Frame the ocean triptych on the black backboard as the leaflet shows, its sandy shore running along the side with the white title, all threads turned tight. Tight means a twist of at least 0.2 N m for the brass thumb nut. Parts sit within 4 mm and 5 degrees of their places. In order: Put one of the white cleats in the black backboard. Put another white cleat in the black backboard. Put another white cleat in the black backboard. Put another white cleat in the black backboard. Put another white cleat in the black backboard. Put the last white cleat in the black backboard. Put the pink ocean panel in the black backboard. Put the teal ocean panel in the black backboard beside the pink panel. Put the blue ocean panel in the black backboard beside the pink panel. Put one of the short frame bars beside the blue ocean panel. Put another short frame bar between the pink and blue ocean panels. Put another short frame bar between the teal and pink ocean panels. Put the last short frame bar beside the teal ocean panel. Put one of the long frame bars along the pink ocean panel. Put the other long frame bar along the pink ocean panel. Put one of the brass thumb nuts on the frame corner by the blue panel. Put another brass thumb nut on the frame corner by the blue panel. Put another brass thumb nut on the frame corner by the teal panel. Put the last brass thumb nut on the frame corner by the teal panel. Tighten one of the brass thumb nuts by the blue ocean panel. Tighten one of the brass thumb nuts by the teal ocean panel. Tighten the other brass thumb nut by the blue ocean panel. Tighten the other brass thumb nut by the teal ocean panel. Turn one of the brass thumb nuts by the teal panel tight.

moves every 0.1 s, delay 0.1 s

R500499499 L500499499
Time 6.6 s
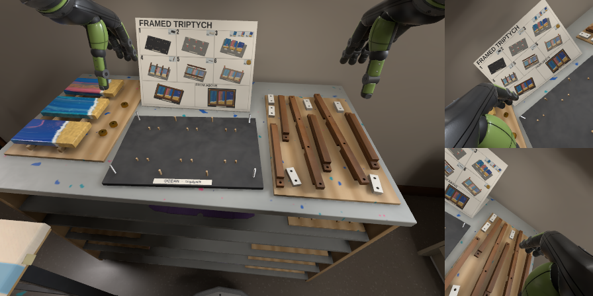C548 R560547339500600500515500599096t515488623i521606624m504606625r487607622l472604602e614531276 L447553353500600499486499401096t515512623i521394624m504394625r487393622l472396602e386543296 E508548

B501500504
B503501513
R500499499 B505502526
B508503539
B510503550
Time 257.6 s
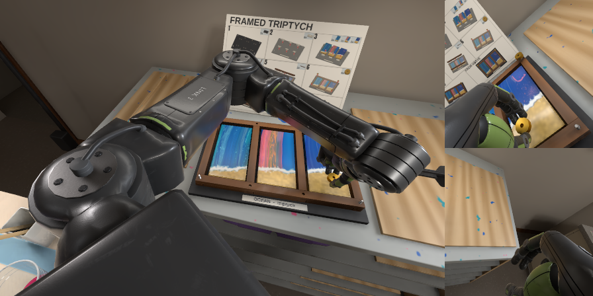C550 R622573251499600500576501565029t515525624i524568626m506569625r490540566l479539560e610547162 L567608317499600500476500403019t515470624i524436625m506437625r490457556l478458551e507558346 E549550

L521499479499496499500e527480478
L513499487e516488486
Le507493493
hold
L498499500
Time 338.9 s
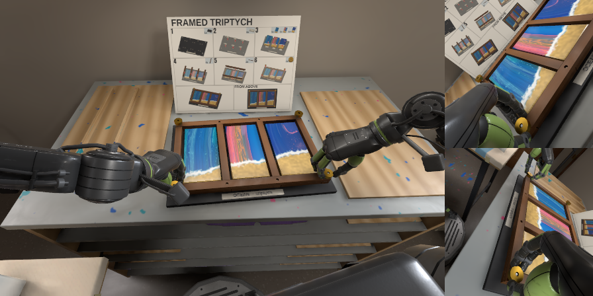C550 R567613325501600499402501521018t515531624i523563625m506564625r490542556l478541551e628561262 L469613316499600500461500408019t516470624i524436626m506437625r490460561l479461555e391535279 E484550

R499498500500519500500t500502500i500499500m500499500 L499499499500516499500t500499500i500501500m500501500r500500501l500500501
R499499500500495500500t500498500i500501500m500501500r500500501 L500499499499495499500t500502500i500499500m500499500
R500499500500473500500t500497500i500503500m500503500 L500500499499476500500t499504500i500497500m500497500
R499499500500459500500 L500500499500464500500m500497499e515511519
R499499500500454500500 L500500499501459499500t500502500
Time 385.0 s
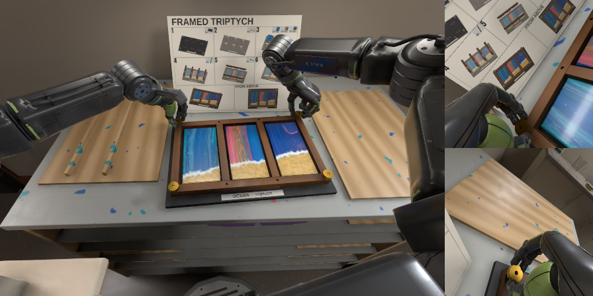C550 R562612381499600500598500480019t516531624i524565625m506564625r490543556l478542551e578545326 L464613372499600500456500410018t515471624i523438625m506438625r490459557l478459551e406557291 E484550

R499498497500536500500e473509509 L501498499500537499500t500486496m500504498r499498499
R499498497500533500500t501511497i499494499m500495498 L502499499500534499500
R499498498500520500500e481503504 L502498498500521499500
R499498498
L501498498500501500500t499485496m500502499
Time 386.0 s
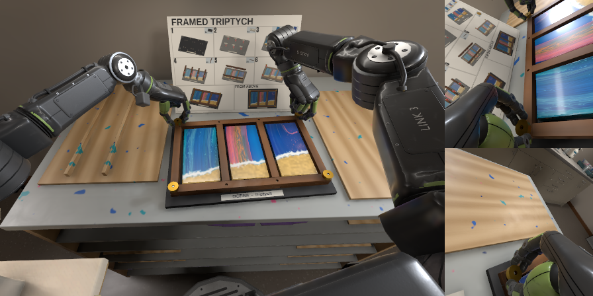C550 R562612381500600499572500430019t516530624i524565626m506563624r490543556l478542551e567548329 L464613372500600500415501448019t515472625i524438625m506439625r490457556l478458551e411563293 E484550

R501499500501468500500 L499500498499468500500t501504500i500496500m500496500
R500499499500464500500 L499499498500463500500
R500499499500463500500 L500499498500463500500t500501500e498493500
R500498498500463500500 L500499498500463499500i500498500m500498500r500501501l500500501e503508501
R500498498500461500500r500499502l500499501 L500500499500460499500e511519504
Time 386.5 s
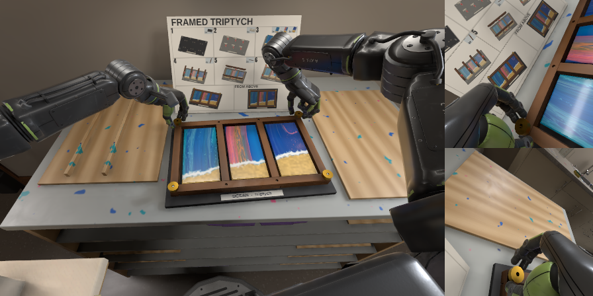C550 R562612382499600500598501480025t516528624i524568626m506566625r490543556l478542551e577542326 L464613372499600500456500410028t516476625i524434626m506434625r490457556l478458551e405557291 E484550

R499498499500455500500t499499500m500501500r500499504l501498502 L500499499500454500500r500500501
R499500498500451500500r500499504 L500499499500450500500t500499500r500500502l500500501
R499500497500449500500r500499504l501498502 L500498499500448500500r500501504l501503503
R499499497500449500500t499502500i499498500r500499507l501499507e542512473 L500499499500448500500t500496499i500502499m500501499r500502509l501503507
R500498498500449500500t500507499i499496499m500498500r500499504l500500505 L500499499500448500500t500491498i500505499m500504499r500501506l501502505
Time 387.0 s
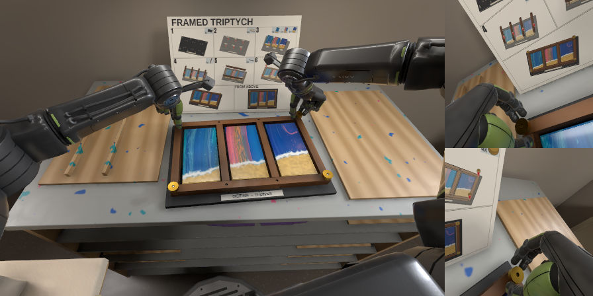C550 R561612382500600499579500562026t516527624i524568626m506567625r490541560l479540553e594539316 L464613372501600500539500408028t516475625i524432626m506433625r490458559l478459553e417563296 E484550

R500498499500463500500t499504501i500494500m500497501r500500504l500500505 L500499498500461501500t499495500i500505500m501505500r500501505l501500504
R499498499501487501500t500500501i500495500m500497501r500500502 L499500497499486501500t499500501
R499498500500513501500t499497500i500501500m500496500 L498500498499513500500t500502500i500499500m501500500e488497498
R499499500500536500500t500503499i500499500m500499500e474495522 L498501498499535500500t500496499i500501499m499502499r500500499
R499499499500548499500t500509498i499497499m500498499r500500499l500500499 L498500498499547500500t501491497i499503499m499503498r500500497l500500498
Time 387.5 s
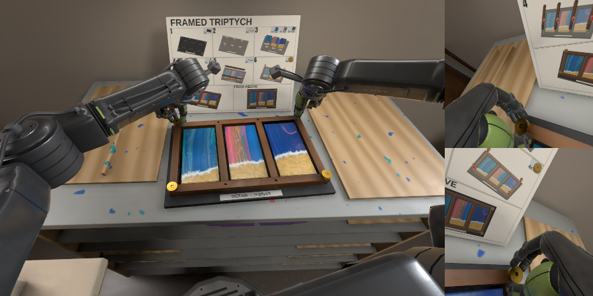C550 R561612382500600500546501589021t515528625i524563626m506564626r490540566l479539560e603542309 L463613373500600500574500433021t515472625i524436625m507435626r490460566l479461559e427562300 E484550

R499498499500551499500t501513497i499494499m500496498r500500497l501500497 L499499498500551500500t501488497i499505499m499505498
R500498500500552500500t502515496i499493498m500494497 L500499498500551500500t500490497r500500497l501500497
R500498500501551500500r500500497l501501497 L500499498500551500500t499490497i499507498m500504499r500500497e472500487
R500498499501548499500t504513497m500494498r500500497l501501497 L500499499500548500500i499508498l501499498e480495490
R500498499500543500500 L500498499500543499500t499491498r500500497l500500498
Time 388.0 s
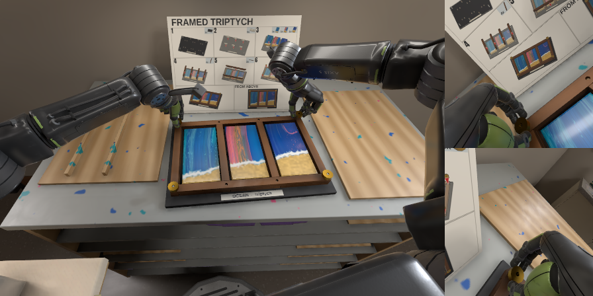C550 R562612382499600500598501517019t513530624i524562625m506564625r490540563l479539557e585543322 L464613372499600499492499400018t516469623i524435625m506436624r490460562l479461556e408563292 E484550

R500498499500540500500r500500497l500500498 L499498499500539499500i499507498l500500498
R500498499500539500500r500501497l500500498 L499498499500538499500r500499497l500500498
R499498499500538500500 L499499499500538500500
R499498499500535500500t503510498i499495499m499495498r500500498 L500499499501535500500t500492498i499504499m500503499l500500499
Rt501503499i500498499m500498499r500500501 Lt500497500i500501500m500501500r500501501
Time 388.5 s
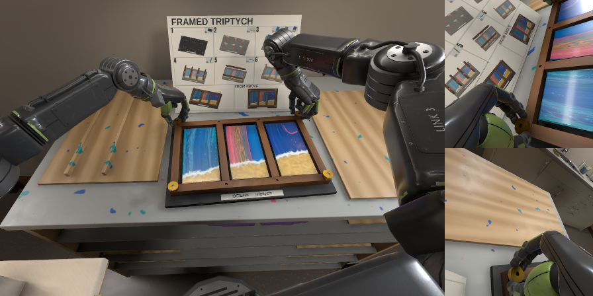C550 R562612382500600500583500445018t514530624i524563625m507564625r490541559l479540553e570549328 L464613372500600499426499433018t515469624i524437625m506437625r490460558l479460553e408565292 E484550

R499498498501498500500t500499500i500501500m500501500r500499502l500500501 L500498498500499500500t500501500i500499500m500498500l500500501
R499498498501480500500t500496500i500502500m500503500 L499498498500481500500t500502500i500496500m500496500
R500498499500468500500t500495500i500503500m500504500e517488495 L500499498501468500500t500502499
R499498499500463500500 L500499498501463500500e489497494
R499498498500461500500 L500499498500461500500e499511497
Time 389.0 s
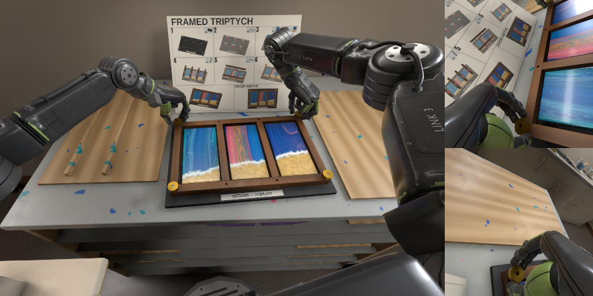C550 R562612382500600500588500453025t514527624i524566626m506568626r490540560l478540554e572547328 L464613372500600500433500426024t515472624i524433625m506434625r490461559l478460554e407564291 E484550

R500499498500459500500i499501500m500499500r500500502l500500502 L500500499500459499500t500501500r500500502l500500502e508519501
R500499498500456500500t501500500l500499504 L500499500500455499500m500499500r500500503l501501502
R500499498500452500500r500500502 L500498499500450500500l500500502e523498512
R500499498500449500500r500500502l501500503 L501498499500448500500t500501500r500499503l500500502
R499499498500449500500t501503500i500498500m500498500r500500504l501500502 L500498499500448500500t500499501i500502501m501502501r500499504l500500504
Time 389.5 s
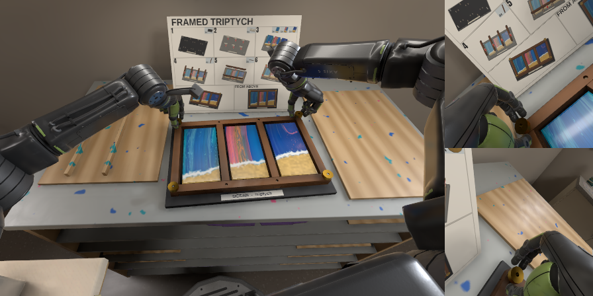C550 R562612382500600500595500533028t514525624i523568626m506568626r490540562l478539557e589542320 L464613372501600499507499400026t515473624i523433625m506432625r490461562l479461556e411568293 E484550

R499499498500450500500t501505499i500497499m500497499r500500503 L500499499500448500500t500498500i500501500m501501500l501500503e547497516
R499499498500450500500t500502500i500497500m500497500l500500501 L500500499500449501500t500499500i500502500m501501500e551487515
R500498498500470500500t500504500i500495500m500495500 L499499498500469501500t500496500i500506500m500505500
R500498499500495500500m500501500 L499498498499495501500i500505500m500504500e508491503
R498498500500521500500t500504500i500500499m500501500e485495513 L497499498499520500500i500501500m499500500
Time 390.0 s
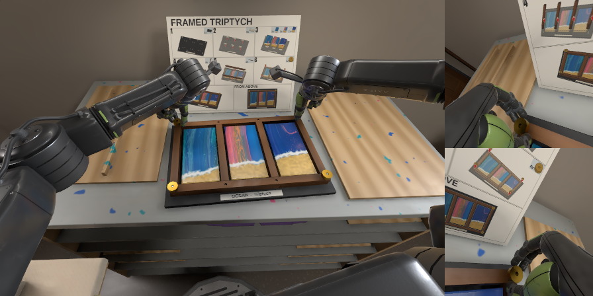C550 R561612381500600500538500592022t515528624i524565626m506565625r490540566l479539559e605543308 L463613373500600501580501440023t515472624i524435626m507433625r490460566l479461559e430565300 E484550

R498498500500541500500t500504499i500498499m500498499 L498499498499540500500t500499500i500503499m500502499
R499498500501550500500t502509497i499496498m500494498r500501498l500500498 L498500498500550500500t500494499i499505499m500504499r500500499l500500499e456499487
R500499500501552500500t503513496i499493498m500492497r500500497l501500497 L499500498500552500500t500489497i499508498m500506498r500500497l500500497
R500498500500552500500m500494498 L500499498500551500500t500487496i499508498m500506498
R500498500500551500500i499494499r500500497l501501497 L500499498500550500500r500500497
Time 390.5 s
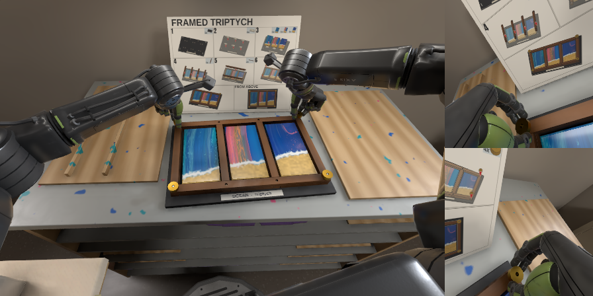C550 R562612382500600500588501548019t513530624i524563625m507563625r490540564l479539558e592542319 L464613373500600500524500403019t516470625i524437626m506436625r490460565l479461558e413564295 E484550

R499498500500547499500r500500497 L500499498500546500500i499508497r500500497l501499498
R499498499500543499500l500500498 L500499498500543499500l501499498
R499498499501541500500m499494498r500500497l500500498 L500499498500541499500r500500497l501499498
R500498499501541500500 L500498498500540500500t501489497r500500497l500500498
R500498499501540500500r500501497l500501498 L500498498500540500500e518501510
